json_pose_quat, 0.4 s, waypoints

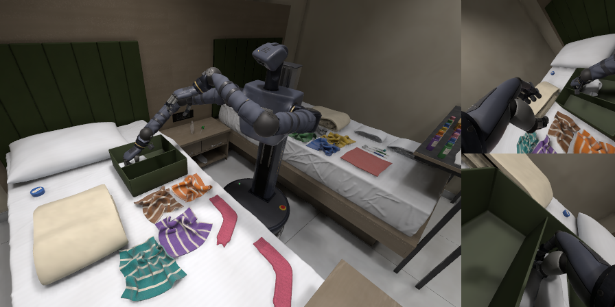R 577 -522 621, 4 -1 -100, 97 -22 4, 0, tips 15 37 126, 22 51 126, 8 53 127, -13 47 122, -28 49 109. L 456 -237 1032, 19 -17 -97, -72 65 -25, 43, tips 15 -18 124, 21 -75 126, 4 -76 125, -13 -76 122, -27 -78 110. Base. Camera 1055 478 1437, -68 -47 -56, -60 79 7
{"right": {"position": [0.577, -0.522, 0.621], "rotation": [0.015, 0.781, 0.624, 0.013], "gripper": 0.000, "thumb": [0.015, 0.037, 0.126], "index": [0.022, 0.051, 0.126], "middle": [0.008, 0.053, 0.127], "ring": [-0.013, 0.047, 0.122], "little": [-0.028, 0.049, 0.109]}, "left": {"position": [0.456, -0.237, 1.032], "rotation": [0.051, -0.401, 0.907, -0.118], "gripper": 0.043, "thumb": [0.015, -0.018, 0.124], "index": [0.021, -0.075, 0.126], "middle": [0.004, -0.076, 0.125], "ring": [-0.013, -0.076, 0.122], "little": [-0.027, -0.078, 0.110]}, "base": [0.000, 0.000, 0.000]}

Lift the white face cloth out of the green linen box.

{"right": {"position": [0.564, -0.539, 0.724], "rotation": [0.047, 0.778, 0.625, 0.040], "thumb": [0.021, 0.082, 0.100], "index": [0.019, 0.027, 0.113], "middle": [0.005, 0.038, 0.119], "ring": [-0.013, 0.048, 0.122]}, "left": {"little": [-0.028, -0.077, 0.109]}}
